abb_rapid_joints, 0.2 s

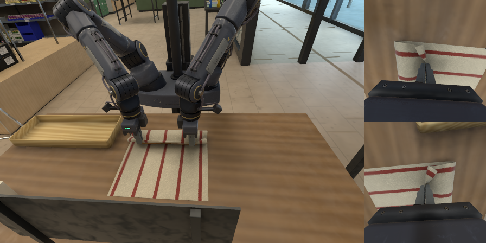R joints -1 46 20 97 -43 54 -43, 477 -93 902, 0 0 -100, -100 0 0, 2. L joints -6 44 10 98 -35 50 -50, 475 108 897, -1 0 -100, 100 1 -1, 2. Torso joints 533. Base. Camera 966 153 1392, -77 -12 -63, -10 99 -7
T_ROB_R: MoveAbsJ [-1.3,45.5,20.2,97.4,-43.2,54.0,-42.9], vmax, fine, tool0;
T_ROB_R: g_MoveTo 2.2;
T_ROB_L: MoveAbsJ [-6.4,43.7,10.0,98.0,-35.2,50.1,-49.6], vmax, fine, tool0;
T_ROB_L: g_MoveTo 2.2;
Set_torso [533.4];
Set_base [0.0,0.0,0.0];

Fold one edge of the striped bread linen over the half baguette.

T_ROB_R: MoveAbsJ [-1.3,45.5,20.3,97.3,-43.2,54.1,-42.9], vmax, fine, tool0;
T_ROB_R: g_MoveTo 24.2;
T_ROB_L: MoveAbsJ [-6.4,43.6,10.0,98.0,-35.1,50.2,-49.6], vmax, fine, tool0;
T_ROB_L: g_MoveTo 24.2;
Set_base [0.3,-0.3,0.0];
